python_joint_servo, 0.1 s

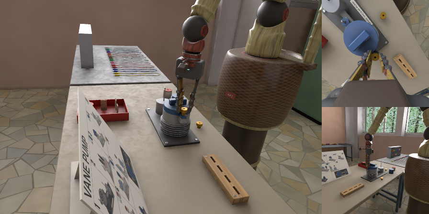R joints -8 19 41 91 0 28 154, 557 75 154, 1 0 -100, -55 83 0, 24. Torso joints 357. Base. Camera 1084 655 515, -53 -73 -43, -83 56 7
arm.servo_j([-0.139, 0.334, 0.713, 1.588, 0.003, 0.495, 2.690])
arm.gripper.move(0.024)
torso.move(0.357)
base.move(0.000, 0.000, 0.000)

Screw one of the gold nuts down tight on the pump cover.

arm.servo_j([-0.139, 0.336, 0.710, 1.587, -0.001, 0.498, 2.907])
arm.gripper.move(0.034)
